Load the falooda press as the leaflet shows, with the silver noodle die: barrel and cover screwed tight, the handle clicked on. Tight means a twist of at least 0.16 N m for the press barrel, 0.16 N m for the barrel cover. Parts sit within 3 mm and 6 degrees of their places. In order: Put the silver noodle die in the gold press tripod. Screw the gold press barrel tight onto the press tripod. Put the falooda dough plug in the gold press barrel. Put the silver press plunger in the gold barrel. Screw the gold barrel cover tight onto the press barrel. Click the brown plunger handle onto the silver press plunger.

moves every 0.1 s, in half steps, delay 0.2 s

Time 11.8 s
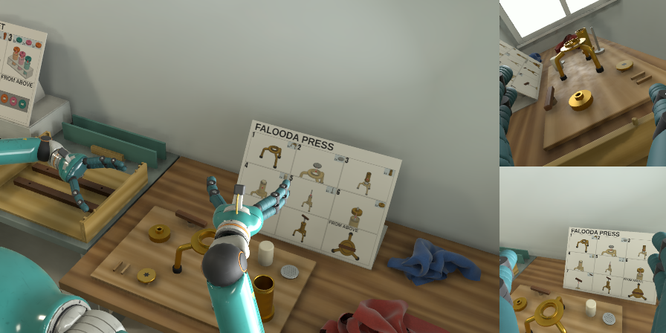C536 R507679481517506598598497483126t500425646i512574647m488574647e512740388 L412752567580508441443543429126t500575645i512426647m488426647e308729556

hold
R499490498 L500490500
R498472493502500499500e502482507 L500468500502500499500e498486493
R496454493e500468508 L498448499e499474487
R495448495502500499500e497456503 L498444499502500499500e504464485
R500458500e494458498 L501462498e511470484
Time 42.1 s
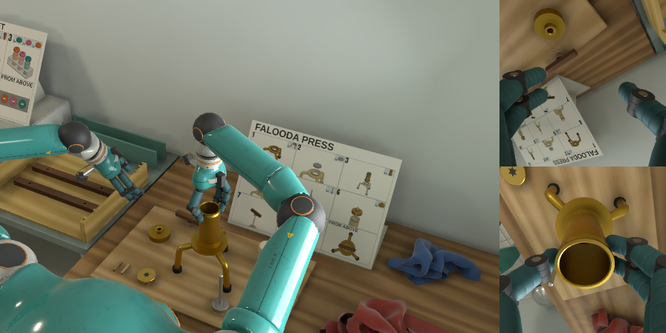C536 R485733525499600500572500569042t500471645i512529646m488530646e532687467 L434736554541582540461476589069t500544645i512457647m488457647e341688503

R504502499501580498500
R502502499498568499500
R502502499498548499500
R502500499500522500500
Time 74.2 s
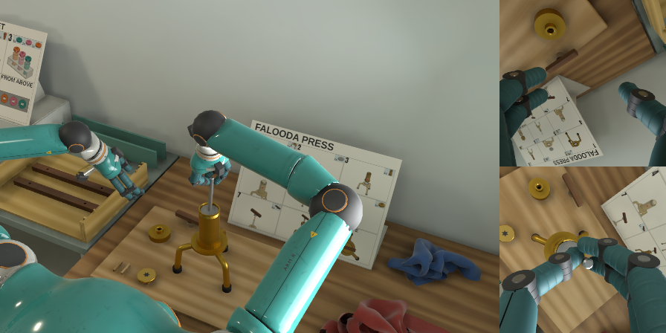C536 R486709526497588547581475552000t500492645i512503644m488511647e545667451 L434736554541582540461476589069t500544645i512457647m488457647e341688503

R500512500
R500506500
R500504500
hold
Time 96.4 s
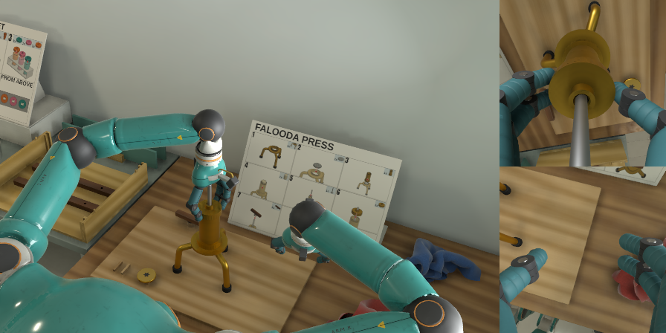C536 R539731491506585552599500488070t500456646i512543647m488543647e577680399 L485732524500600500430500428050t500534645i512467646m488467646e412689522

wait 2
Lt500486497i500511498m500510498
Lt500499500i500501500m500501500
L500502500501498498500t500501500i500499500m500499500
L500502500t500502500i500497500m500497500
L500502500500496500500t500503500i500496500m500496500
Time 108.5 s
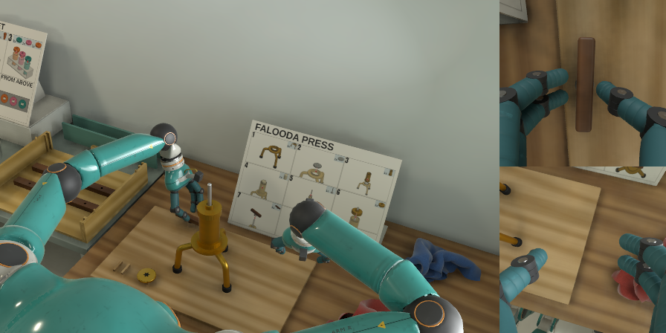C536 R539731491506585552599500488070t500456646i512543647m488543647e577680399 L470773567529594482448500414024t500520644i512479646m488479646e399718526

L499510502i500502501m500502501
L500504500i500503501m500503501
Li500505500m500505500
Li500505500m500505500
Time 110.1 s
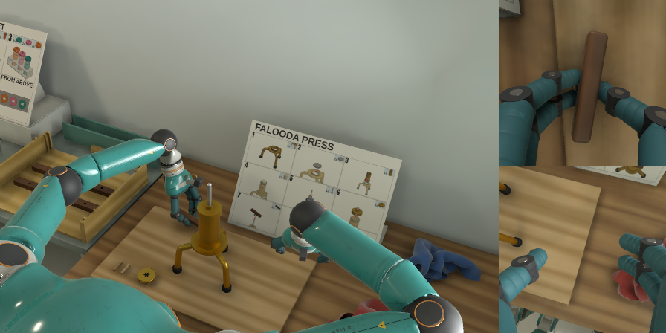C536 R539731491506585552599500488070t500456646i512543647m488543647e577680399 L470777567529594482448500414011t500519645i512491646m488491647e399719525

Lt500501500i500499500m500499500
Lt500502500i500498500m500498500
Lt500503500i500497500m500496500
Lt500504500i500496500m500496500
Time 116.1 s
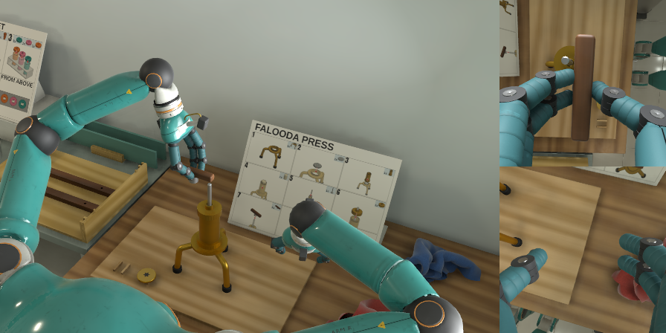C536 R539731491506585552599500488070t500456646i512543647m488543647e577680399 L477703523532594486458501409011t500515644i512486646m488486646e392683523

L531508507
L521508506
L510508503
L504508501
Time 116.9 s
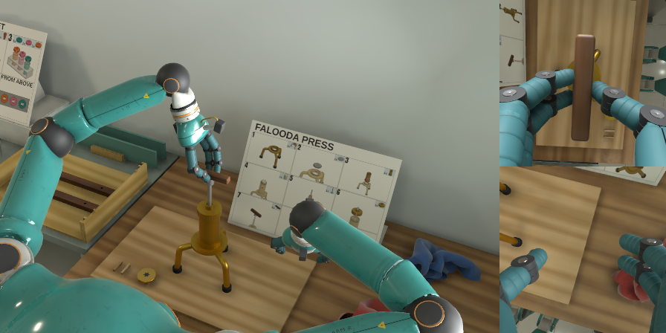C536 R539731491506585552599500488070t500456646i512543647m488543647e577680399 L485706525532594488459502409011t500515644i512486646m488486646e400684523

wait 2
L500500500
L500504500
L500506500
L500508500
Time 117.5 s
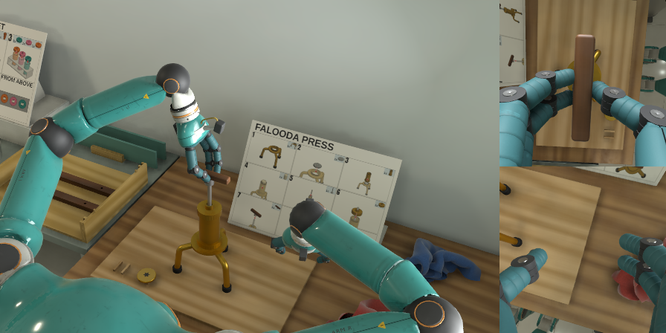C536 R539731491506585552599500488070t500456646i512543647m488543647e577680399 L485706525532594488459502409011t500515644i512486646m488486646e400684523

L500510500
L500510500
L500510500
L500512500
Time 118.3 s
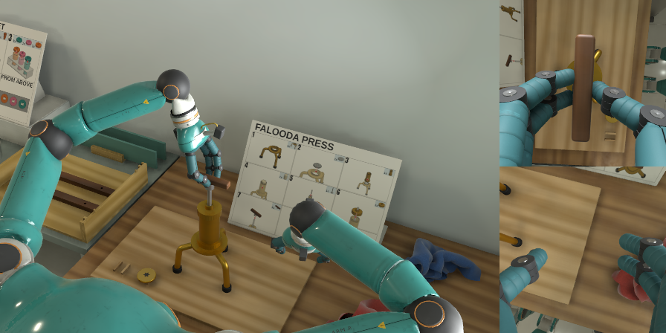C536 R539731491506585552599500488070t500456646i512543647m488543647e577680399 L485709525533594488459503409011t500515644i512486646m488486646e399686523

L499500502
hold
hold
hold
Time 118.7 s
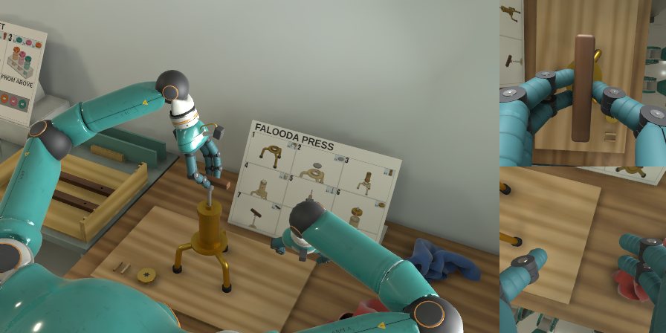C536 R539731491506585552599500488070t500456646i512543647m488543647e577680399 L485709525533594488459502409011t500515644i512486646m488486645e398686523

hold
hold
L500498500
L500494500
L500490500
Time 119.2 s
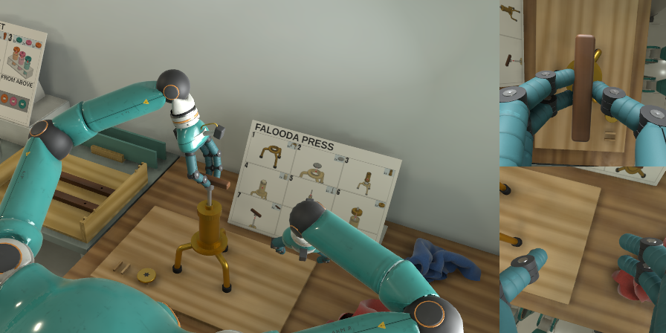C536 R539731491506585552599500488070t500456646i512543647m488543647e577680399 L485709525532594488459502409011t500515644i512486646m488486645e399686523

L501488498
L501492498
hold
hold
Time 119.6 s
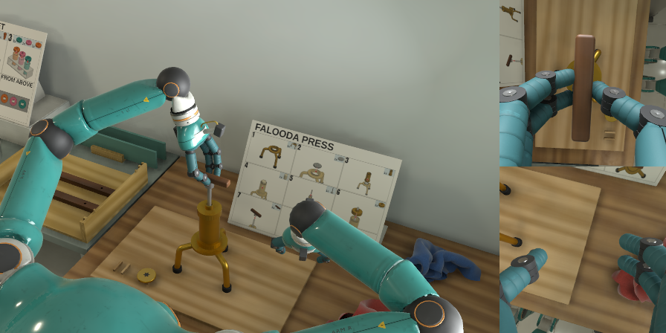C536 R539731491506585552599500488070t500456646i512543647m488543647e577680399 L485708525532594488459502409011t500515644i512486646m488486646e399685523

L500502500
L500506500
L499508502
L499506502
L500504500
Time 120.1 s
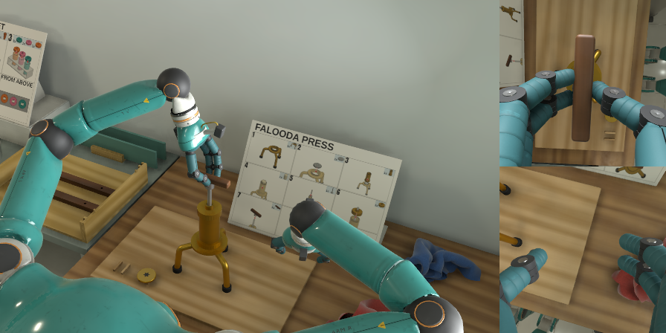C536 R539731491506585552599500488070t500456646i512543647m488543647e577680399 L485709525532594488459502409011t500515644i512486646m488486646e399685523

L500500500
hold
hold
L500500500502500501500t500480491i500517493m500517493
Lt500493497i500506498m500506498
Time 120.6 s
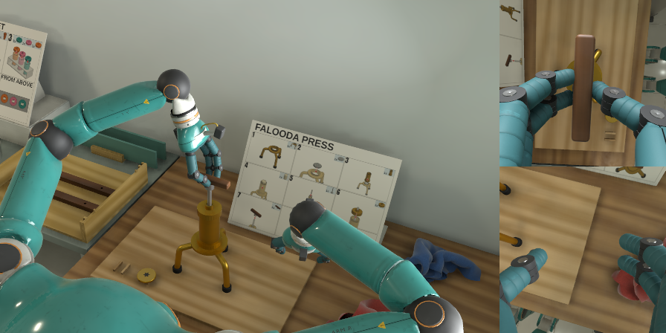C536 R539731491506585552599500488070t500456646i512543647m488543647e577680399 L485709525532594488459502409011t500515644i512486646m488486646e399686523

Lt500501500i500499500m500499500
L500502500500502500500t500502500i500498500m500498500
Lt500503500i500497500m500497500
L500502500500500500500t500503500i500496500m500496500
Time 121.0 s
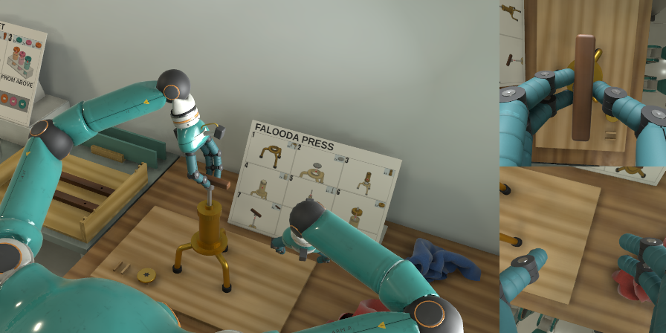C536 R539731491506585552599500488070t500456646i512543647m488543647e577680399 L485709525532594488459503409015t500517645i512484646m488485646e399686523

L500500500500498500500t500506500i500494500m500494500
hold
L498494501500494500500
L493488502500488500500
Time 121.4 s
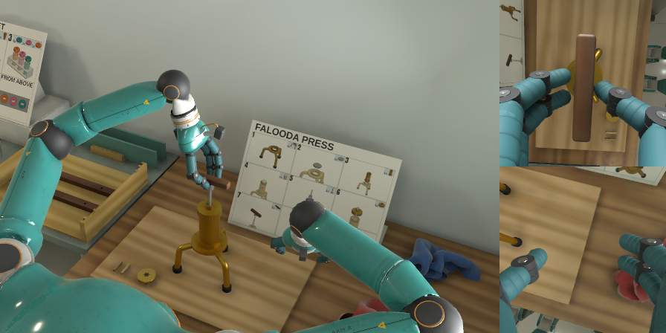C536 R539731491506585552599500488070t500456646i512543647m488543647e577680399 L485710525532594488459503409025t500522645i512480646m488480646e399686523

L482486505500480500500t500501501i500499500
L468488510502472501500t500505501i500495500m500494501
L450490515502460499500t500513500i500486500m500486500
L434494521503450497500t500519500i500480500m500480500
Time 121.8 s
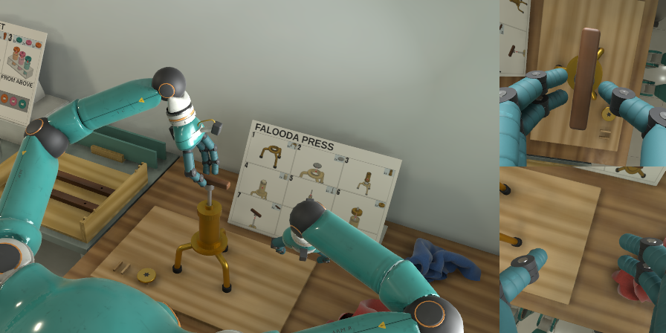C536 R539731491506585552599500488070t500456646i512543647m488543647e577680399 L482707526533594492470503405030t500524645i512477647m488478646e397684523

L418504525503444497500i500484500
L407512528504440495500
L403518529504438493500
L401524528504436493500e398500463
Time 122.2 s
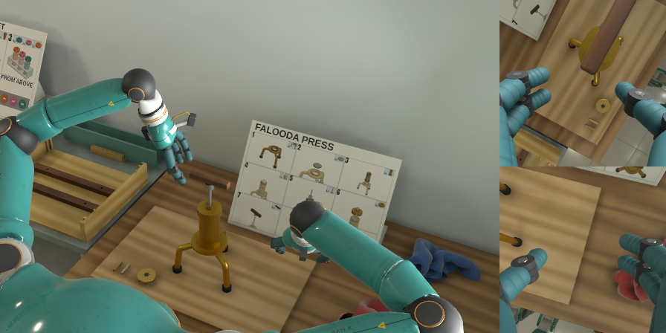C536 R539731491506585552599500488070t500456646i512543647m488543647e577680399 L467707531536593509508506401066t500542645i512459647m488459646e381683521

L401528528502436492500e402500456
L403530527503438490500e408500449
L412530525504444487500
L421532523504450487500
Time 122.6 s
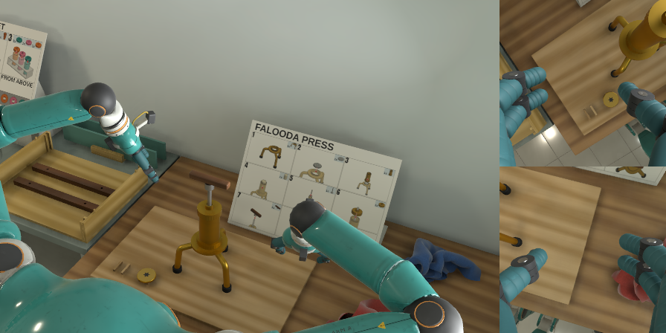C536 R539731491506585552599500488070t500456646i512543647m488543647e577680399 L445712538533590528554507416069t500544645i512457647m488457646e358683514

L436530519503460488500
L453522514503468490500
L469516508502478494500
L482510505501488496500
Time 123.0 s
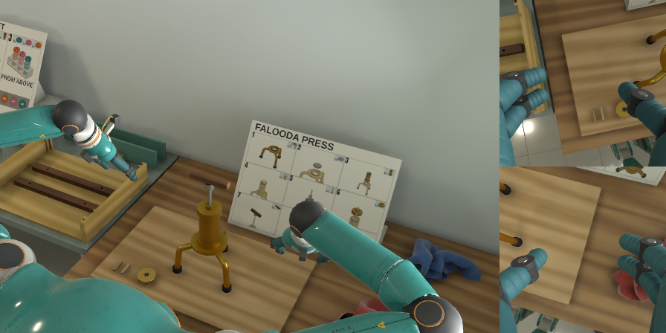C536 R539731491506585552599500488070t500456646i512543647m488543647e577680399 L429719543530586542580502440069t500544645i512457647m488457646e342684502

hold
L498502501
hold
L500500500
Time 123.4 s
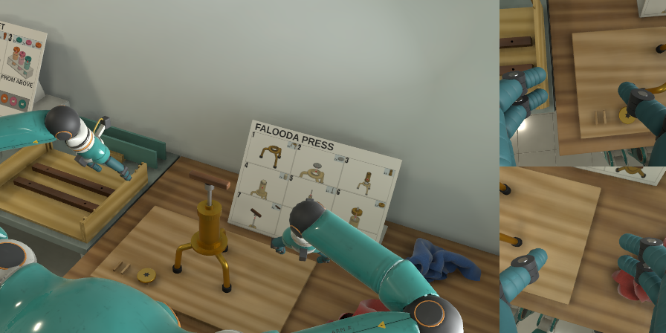C536 R539731491506585552599500488070t500456646i512543647m488543647e577680399 L426720544528585545584500446069t500544645i512457647m488457646e338684499

hold
hold
hold
hold
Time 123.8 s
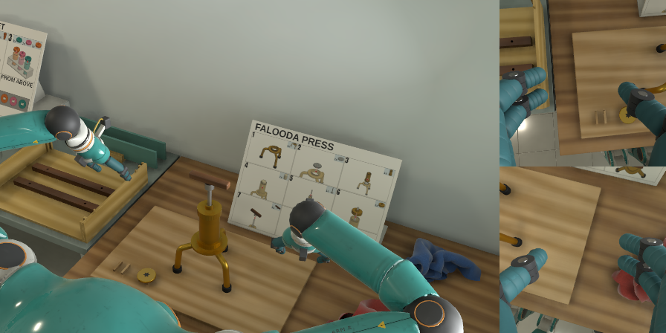C536 R539731491506585552599500488070t500456646i512543647m488543647e577680399 L425721544528585544584500446069t500544645i512457647m488457646e338684499

hold
hold
hold
hold
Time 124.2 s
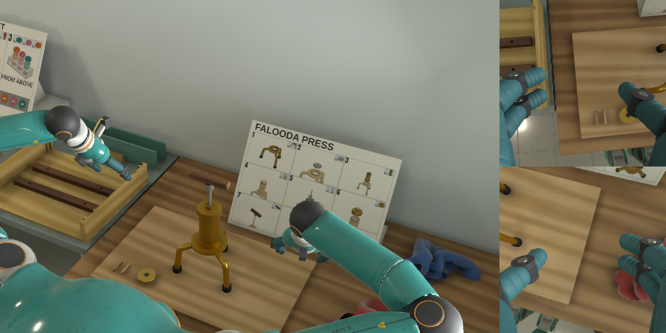C536 R539731491506585552599500488070t500456646i512543647m488543647e577680399 L425721544528585544584500446069t500544645i512457647m488457646e338684499

done
